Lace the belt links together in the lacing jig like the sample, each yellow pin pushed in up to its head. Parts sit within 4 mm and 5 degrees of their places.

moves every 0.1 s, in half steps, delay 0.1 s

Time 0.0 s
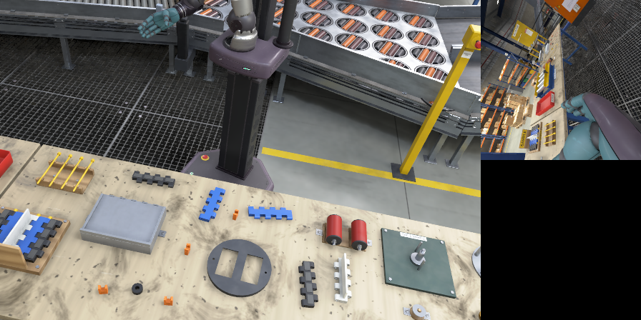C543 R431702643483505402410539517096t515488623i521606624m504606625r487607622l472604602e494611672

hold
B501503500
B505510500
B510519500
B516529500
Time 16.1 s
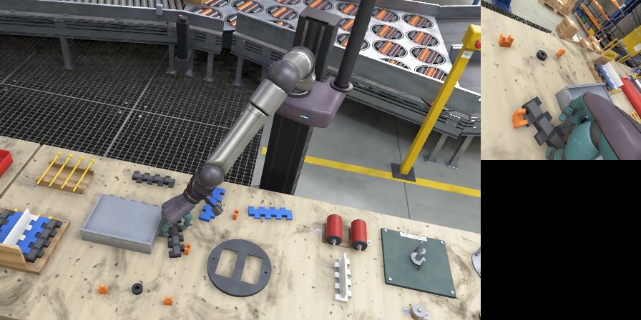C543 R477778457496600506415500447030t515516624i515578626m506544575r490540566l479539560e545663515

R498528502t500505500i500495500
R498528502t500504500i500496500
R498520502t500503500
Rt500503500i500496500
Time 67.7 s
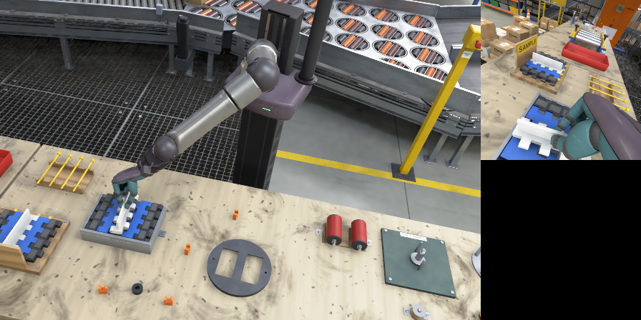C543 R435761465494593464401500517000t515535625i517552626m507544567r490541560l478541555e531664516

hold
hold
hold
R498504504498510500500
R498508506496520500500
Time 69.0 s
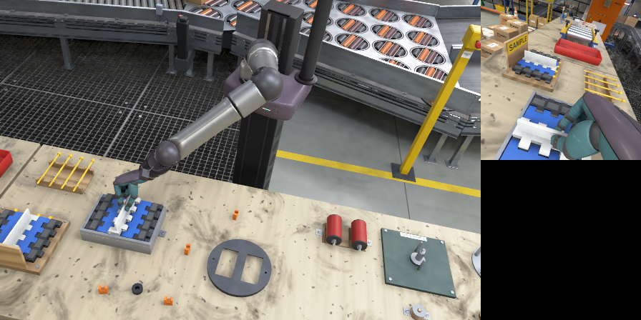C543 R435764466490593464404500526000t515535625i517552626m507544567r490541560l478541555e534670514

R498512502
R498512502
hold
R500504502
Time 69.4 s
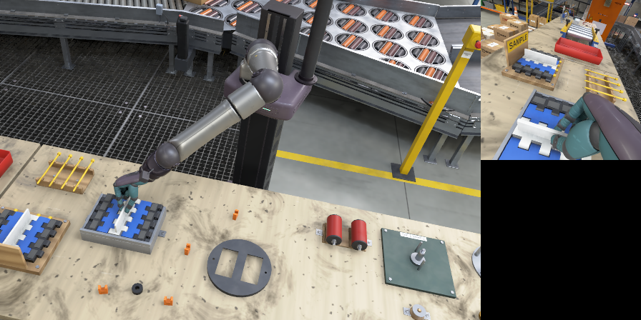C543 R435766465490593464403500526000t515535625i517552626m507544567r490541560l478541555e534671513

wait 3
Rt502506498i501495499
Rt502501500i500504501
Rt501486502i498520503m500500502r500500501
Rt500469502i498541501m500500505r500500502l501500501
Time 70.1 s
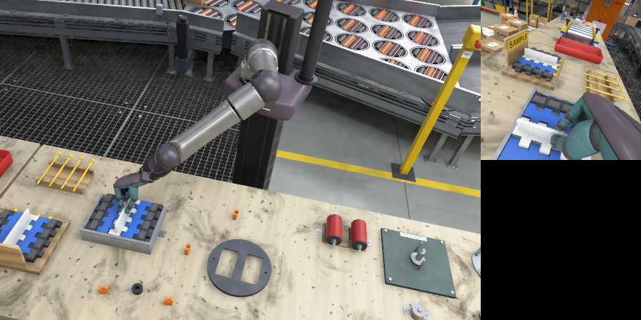C543 R435766465490593464403500526000t516534625i517554626m507544567r490541560l478541555e534672513

Rt499460499i499542499m500500506l500500502
Rt499469497i500535495r500500502
Rt500481496r500500502l500500502
Rr500500502
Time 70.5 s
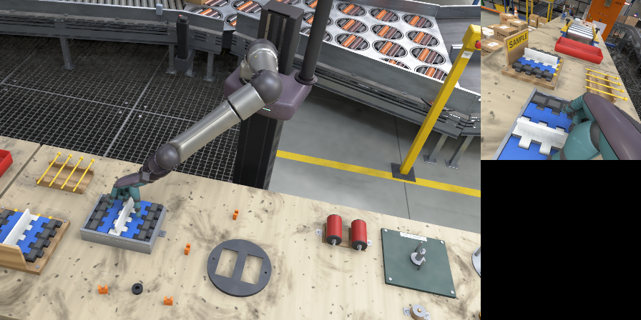C543 R435766465490593464403500526063t515494625i515601625m507543573r490541562l478541556e534672513

Rt500496499r500500502
Rr500500502l500500501
R500496504t500515501i500489501r500499502l501499502
R500490504t500512502
R492480508t500512500i500487499
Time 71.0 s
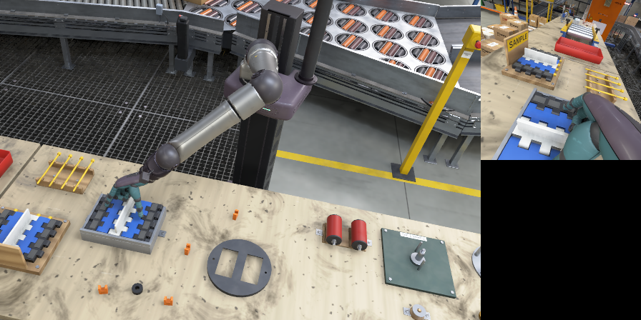C543 R435766465490593464404500526066t515492624i515602625m507543574r490541565l478540559e534672513

R480468518502498502500t500508495i500487488
R458462540506498506500t500510488i501486483
R432462564510496508500t501511483i501489485
R410472586514494512500t501510487i501490494
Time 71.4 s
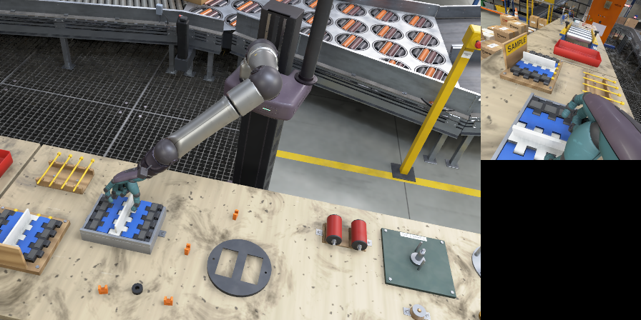C543 R432762468489593465403499526039t515508620i516581614m507543574r490540566l479539559e533668514

R393480601516492514500t501513493i501490499
R385492611518492516500t501511498i501495500
R381500613516492516500t501510499i501495500
R385516611516492516500t499497499i500498499
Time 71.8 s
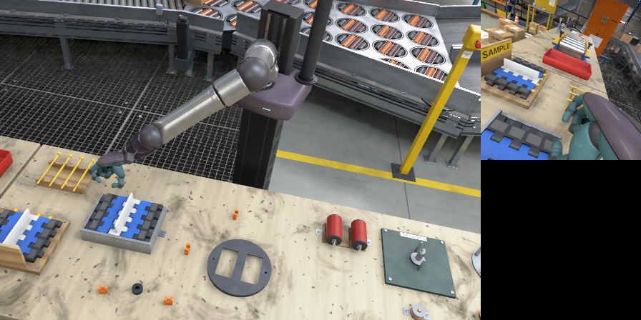C543 R416759483484595472403489521019t517523607i517569608m507543574r490540566l479539559e522664517

R391538605516492516500t499496499i500497499m500500498r500500497l500500498
R404560593514492514500t500499500i500498500m500500501r500500501l500499500
R422576576510494512500r500500501
R444572554506496508500t501504500l500500501
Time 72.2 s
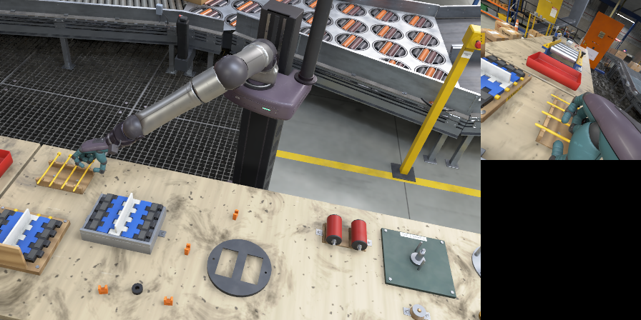C543 R397764501476595481403479515017t516523606i517566607m507543573r490540565l479539558e506668520

R466556534504498506500t500501500
R484534518502498504500t500502499i500497499m500500498r500500498l500501499
Rt500503500i500499500m499500500r500500501l501500500
Rt500502500i500498500m500500499r500500499
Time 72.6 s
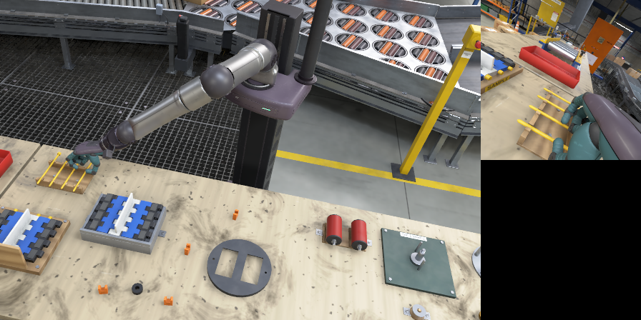C543 R389774508473595483404475512013t517526606i517565607m507543574r490540566l478539559e498677520

Ri500501501m500500501r500500501l500500501
Ri500501500
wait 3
R500504502t500505500i500495500
R500510500
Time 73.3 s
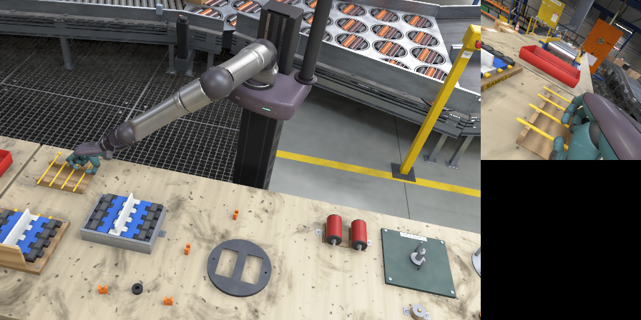C543 R389775509473595483404475512011t517528606i518565608m506543574r490540566l478539560e498678520

R500522500i501495500
R502528500i501495500
R502528500t500501500i500495500
R502520500t500502500i500495500
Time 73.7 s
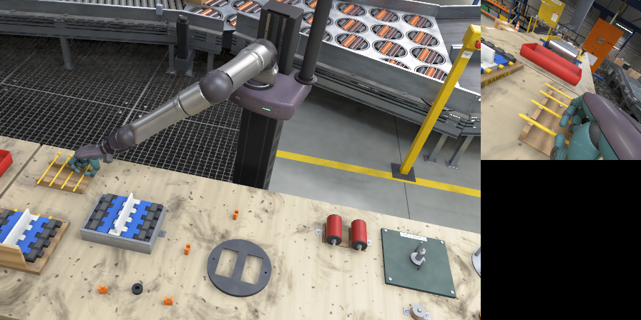C543 R389779508473595483404475512003t517533606i519558608m506543574r490540566l478539560e498681520

R502512500t500503500i500495500
Rt501504500i501495500
hold
Rt500499500i500499500
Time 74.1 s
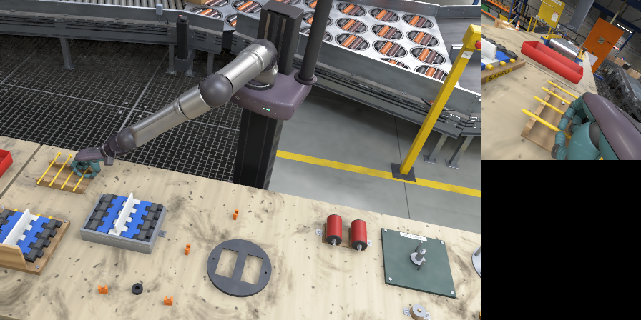C543 R389781508473595483404475512000t517536606i519553608m506543574r490540566l478539560e498684519

R500498502502500500500t500501499i500498498m500500499r500500499l501500499
Rt500502498i500497497m500500497r500500497l501500497
Rt501503498i501496498
Rt500503499m500500497r500500497l500500497
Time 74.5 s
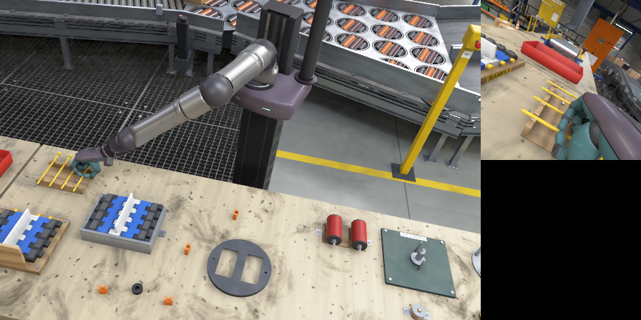C543 R389781508473595484404475512000t517536606i519552607m507543572r490540564l479539558e498684519

Rm500500497r500500497
Rm500500497r500500497l500500498
Rm500500497r500501498l500501498
hold
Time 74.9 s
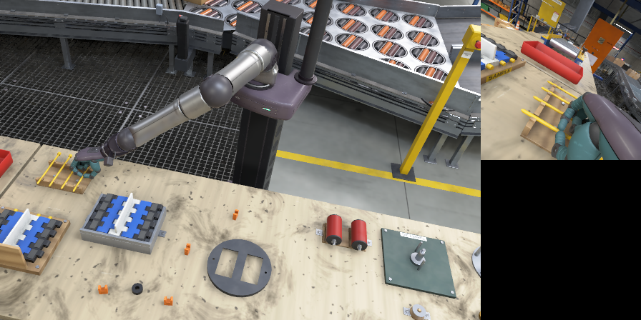C543 R389781508473595484404474512000t518536606i519552608m507543568r490540561l479540555e498684519

R502496502
R502486502m500501499r500501499
R500474502
R500462500
R508464504
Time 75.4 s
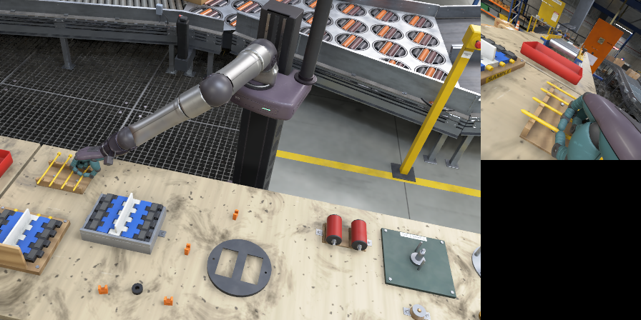C543 R389779508473595484404474512000t517536606i519552608m507544566r490542560l478540554e499683519

R524474510498500500500
R552486518498502500500
R584490524496502500500
R612494523
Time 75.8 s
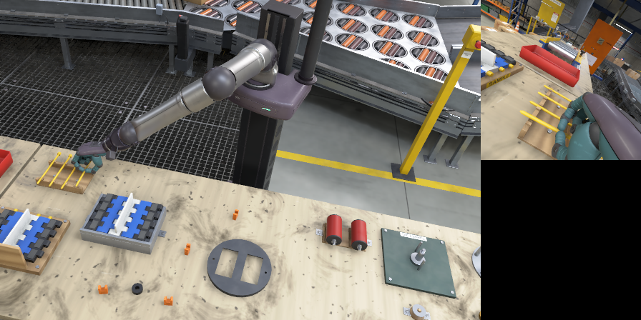C543 R392775509473595483404475512000t517536606i519552608m507544566r490542559l478540554e501677519

R632498515496502500500
R640502501498502500500
R642506487
R630508479
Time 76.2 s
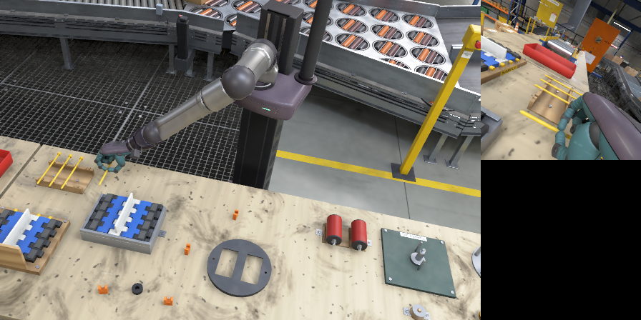C543 R413774511472594482404475514000t517536606i519552608m507544566r490542559l478540554e517672515

R612512475
R582512476
R552512480
R526508486
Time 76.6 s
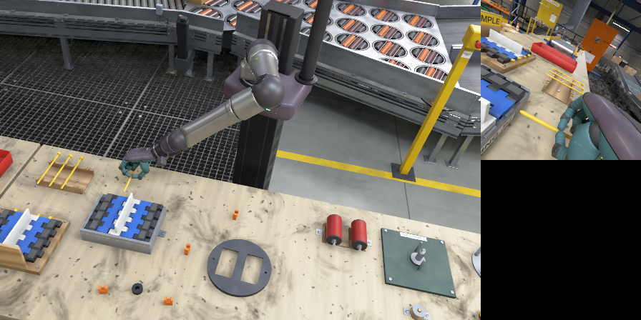C543 R432776507472594482404474514000t517536606i519552608m507544566r490542559l478540554e538676512

R510504494
hold
hold
hold
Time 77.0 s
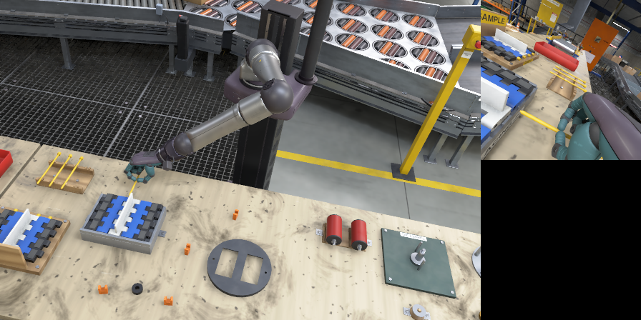C543 R436777505472594482404475514000t517536606i519552608m507544566r490542559l478540554e543678512

R500500500500502500500
R498500498502502500500
R498500494502504500500
R496500490504504500500
R496500482
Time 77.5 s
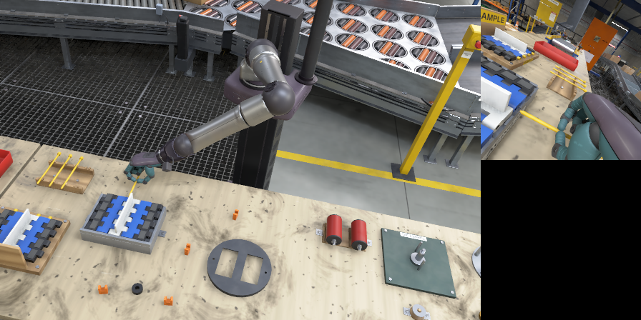C543 R436777504472595483405474515000t517536606i519552608m507544566r490542559l478540554e544680512

R496500476
R494498468
R494498462
R492498456
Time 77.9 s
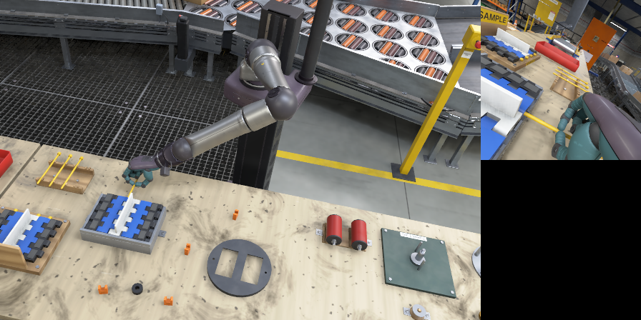C543 R435777500472595485405474516000t517536606i519552608m507544566r490542559l478540554e547684512

R492500456
R494500462
R496500472
R498498484
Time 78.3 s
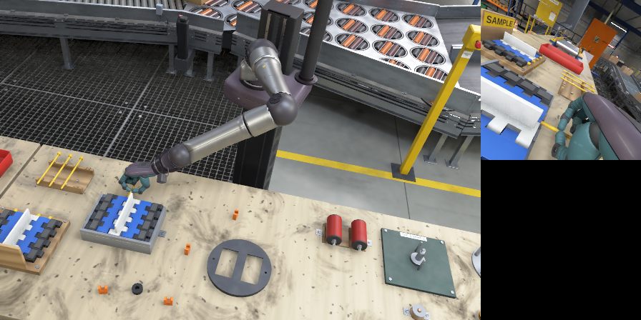C543 R434777492472595485405474516000t517536606i519552608m507544566r490542559l478540554e549689511

R498498492
hold
hold
hold
R500498508
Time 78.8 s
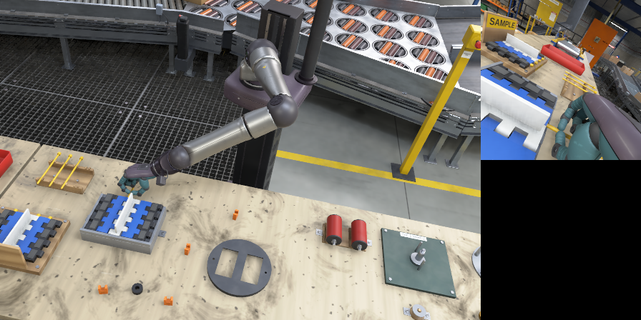C543 R434777491472595485405474516000t517536606i519552608m507544566r490542559l478540554e549691511

R500498512
R500498520
R502500528
R504500536
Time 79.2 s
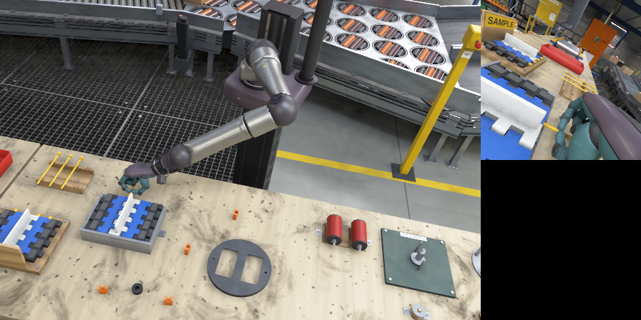C543 R434777492472595485405474516000t517536606i519552608m507544566r490542559l478540554e549690511

R506498542
R506498544
R504498546
R504500542
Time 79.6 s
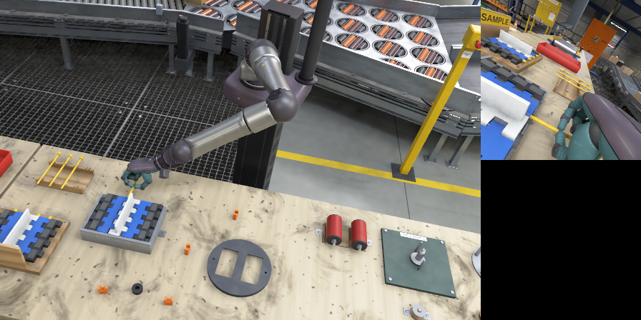C543 R435777499472595485405474516000t517536606i519552608m507544566r490542559l478540554e548686512

R504500538
R504500530
R502500522
R500498512
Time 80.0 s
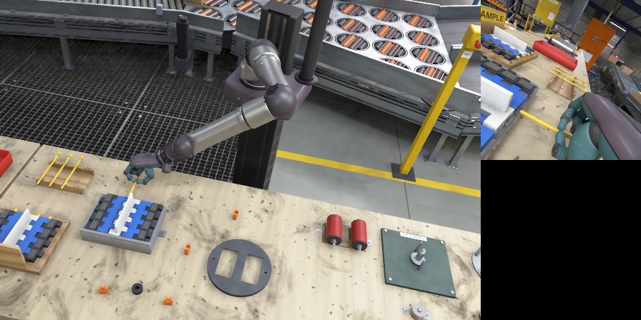C543 R436777504472595485405474516000t517536606i519552608m507544566r490542559l478540554e546682512

hold
Rt501502499l500500499
hold
hold
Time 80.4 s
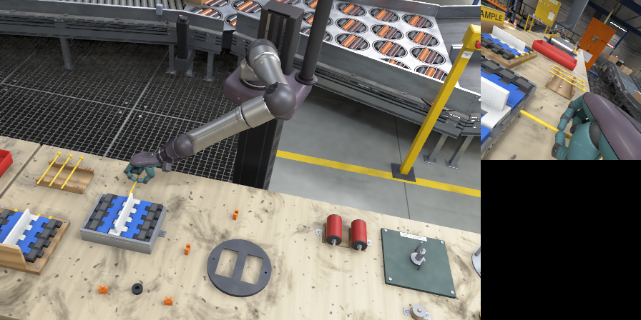C543 R436777505472595485405474516000t518536606i519552608m507544566r490542559l478540554e546681512

R498500498
R498500492
R496500484
R496500478
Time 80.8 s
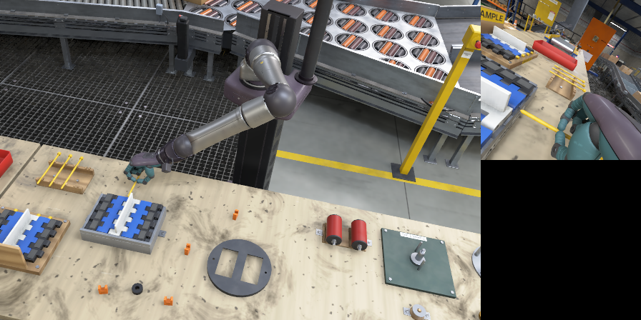C543 R436777504472595485405474516000t518536606i520552608m507544566r490542559l478540553e546682512

R494498468
R494498460
R492498454
R492500454
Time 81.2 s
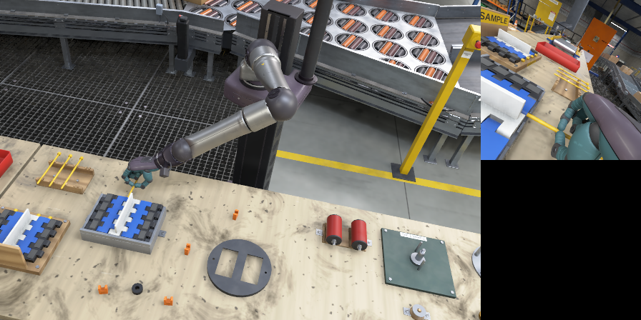C543 R435777499472595485405474516000t518536606i520552608m507544566r490542559l478540553e547685512

R494500458
R494500468
R496498480
hold
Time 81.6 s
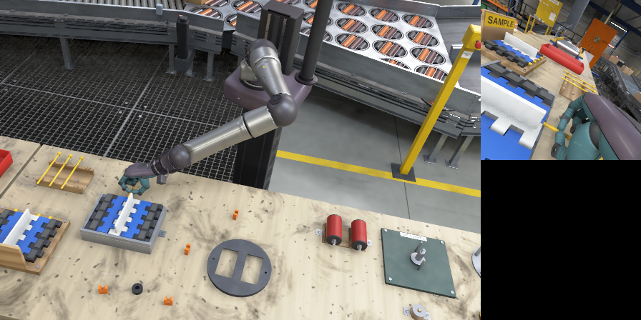C543 R434777492472595485405474516000t518536606i520552608m507544566r490542559l478540553e549690511

hold
hold
R500500506i500498498
R500498510t500501500i500499500
R502494524t500499500i500501500
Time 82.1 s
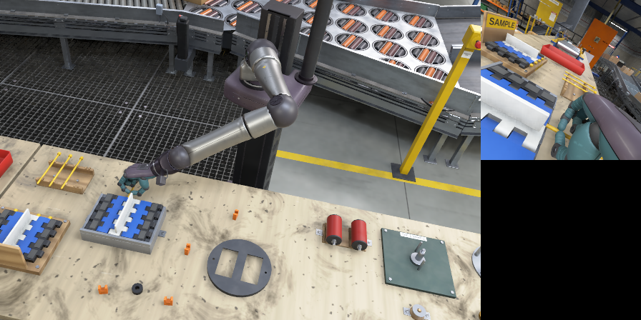C543 R433777491472595485405474516000t518536606i519552608m507544566r490542559l478540553e549691511

R506488542t500496500i500503500
R510486574502498498500t500494501i500505500
R519488602504494498500t500491501i499513500m500499504r500500502l500499502
R525494620508492498500t500496501m500499505r500500503l501498503
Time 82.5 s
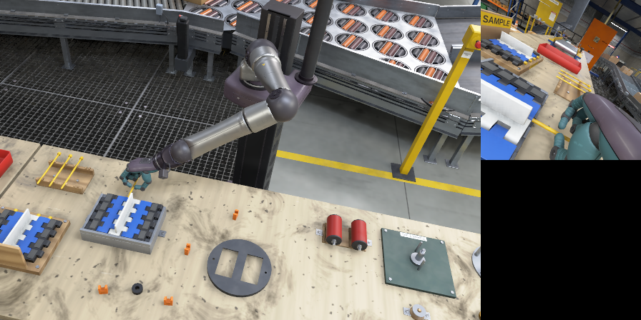C543 R435776499472595485405474515004t518531607i519556608m507544566r490542559l478540553e548686512

R529502620508490498500t500498500i499507500m500500506r500500503l501498503
R533518596508488498500l501499502
R532530564508488500500r500500502l500500502e484496500
R526532524i499500500m500500501e512522494
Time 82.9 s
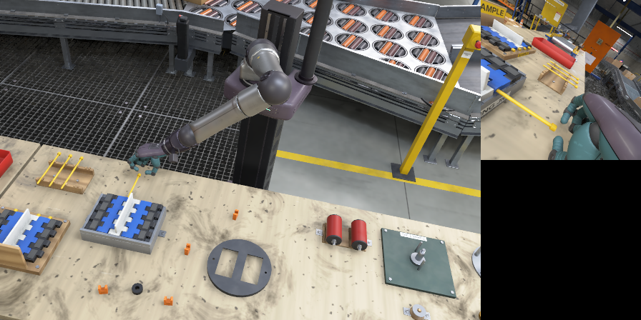C543 R440777517474596488404475508012t518528607i518565608m507544573r490542563l479538557e541672513

R516522492r500500502e524532494
R506510466l500500501e528526496
R496502452r500499501e526524498
R490498438l500501501e528528498
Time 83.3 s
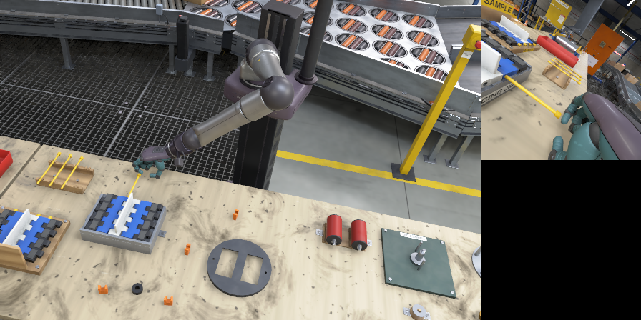C543 R442781515474596489404474505012t518528607i517565608m507544574r490541565l479538558e543676513

R488496428r500499501e528534498
R486494420e528538498
R488496416e526542500
R486496416e524546498
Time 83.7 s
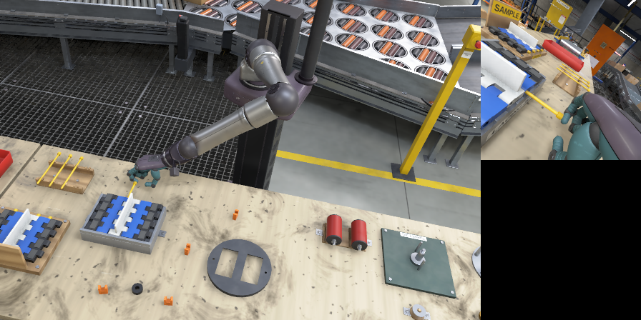C543 R440780503474596489404474505012t518528607i517565608m507544574r490540566l478539559e547681512

R486496420500500500500e518548498
R488496434e510540498
R492496452e504534498
R494498472
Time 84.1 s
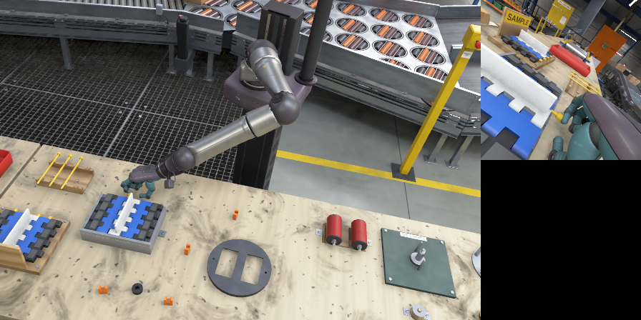C543 R438780490474596489403474505012t518528607i517565608m507544574r490540566l478539559e550688512

hold
hold
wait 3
Ri500500499
hold
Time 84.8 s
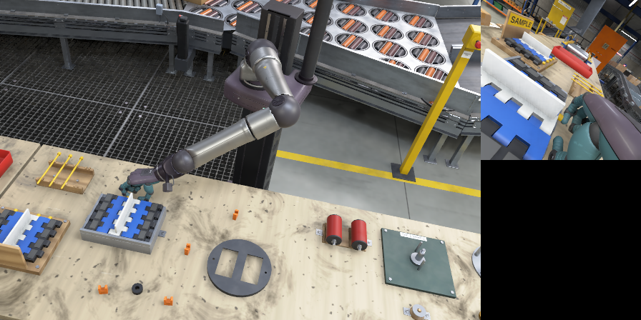C543 R438780487474596489403474505012t518528607i517565608m507544574r490540566l478539559e551691512

hold
R498496506i500501500
R494494514
R478484524
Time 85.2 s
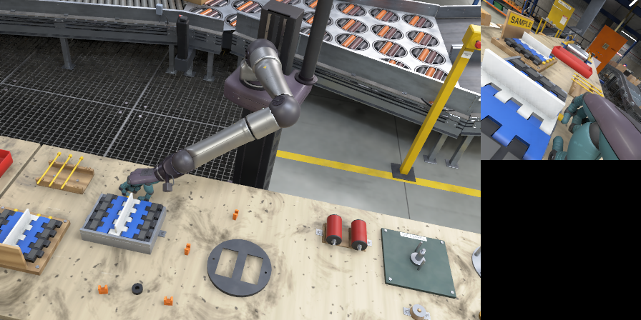C543 R438779488474596489403474505012t518528607i517566607m507544574r490540566l478539559e551691512

R458476534498502500500
R426466542
R400464547496502500500i500499500
R376470549496502500500
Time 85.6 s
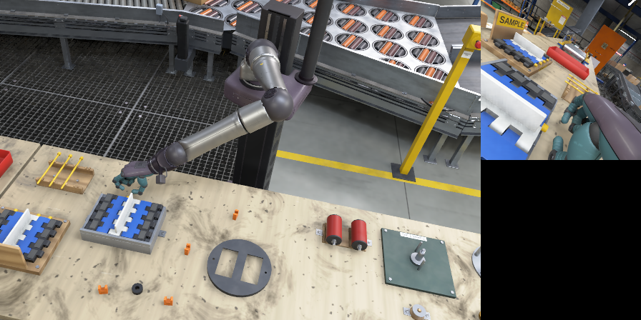C543 R430776493474596489404474506012t518528607i517566607m507544574r490540566l478539559e544685511

R364478549494504500500
R356486551494504500500
R354492551494504500500
R356496551494504500500
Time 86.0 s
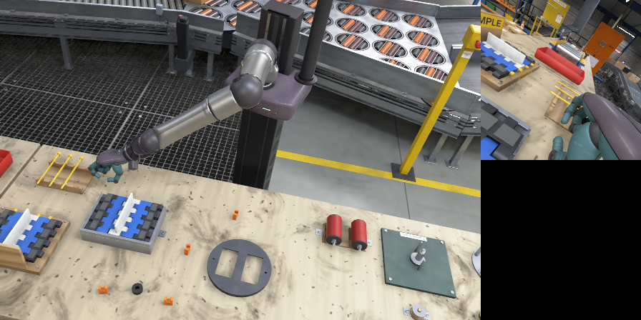C543 R407772501474596487404475509012t518528607i518565607m507544574r490540566l478539559e521677513

R362500549
R380506543496502500500
R404510535496502502500
R436514522
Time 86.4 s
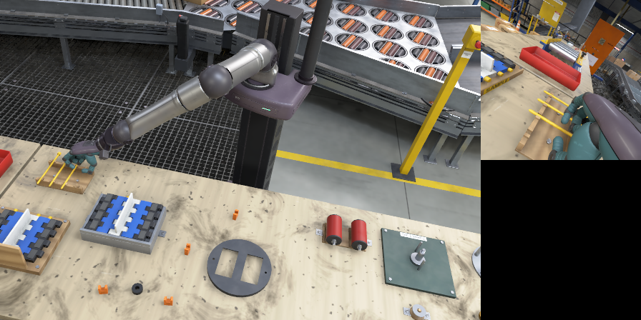C543 R385773508474595485404475511012t518528607i518565607m507544574r490540566l478539559e497677521

R464512512
R486508506
hold
hold
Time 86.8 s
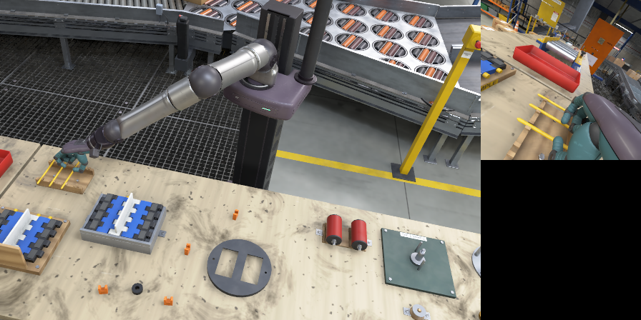C543 R378775510473595484404475512012t518528607i518565607m507544574r490540566l478539559e490681525

hold
hold
hold
R504498502
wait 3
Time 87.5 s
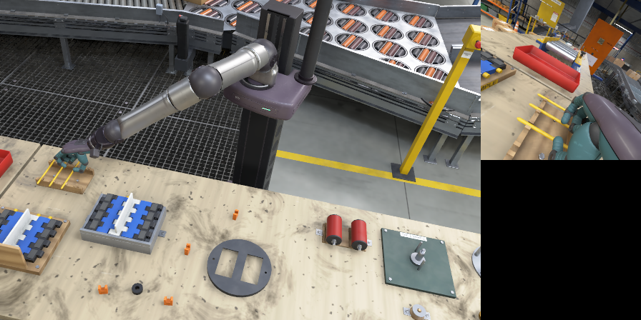C543 R379775510473595484404475512012t518528607i518565607m507544574r490540566l478539559e490681524

hold
R500502502t500505499i501496500
R500510502
R502520502i500495501
R502526500t500502500i500496500
R502526500i500495500
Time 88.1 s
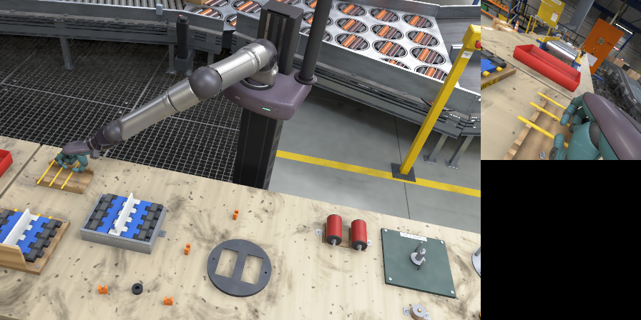C543 R379777510473595484404475512005t518532606i518561608m507544574r490540566l478539559e490682524

R502520500t500502500i501495500
R502512502t500503500i501495500
Rt500503500i501495500
Rt499503500i500496500
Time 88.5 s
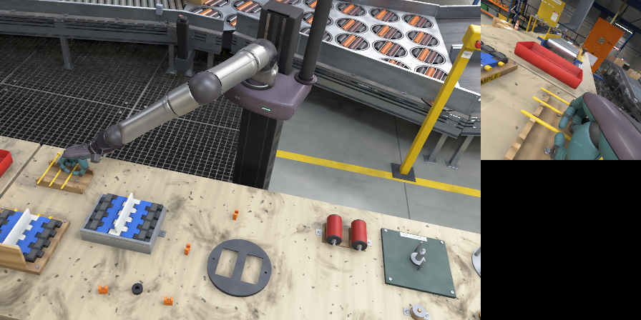C543 R379781510473595484404475512000t518535606i519555608m507544574r490540566l478539559e490686524

Rt500503500
Rt500500499i500499499
Rt501501498i501497497m500500498r500500498l501500498
Rm500500497r500500497
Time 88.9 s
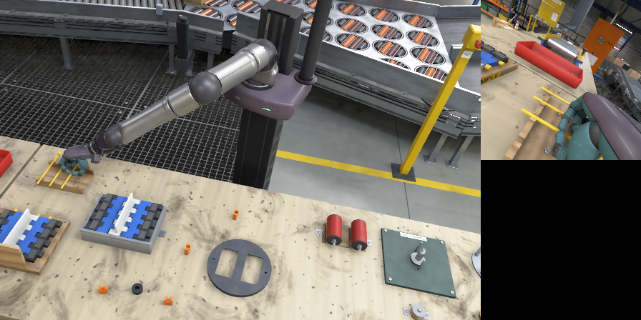C543 R379781510473595484404475512000t518537607i519553608m507544574r490540566l478539559e490686524

Rt500503499i501496498m500500497l501500497
Rm500500497r500500497
Rm500500497r500500497l500500498
Rm500500497l500501498
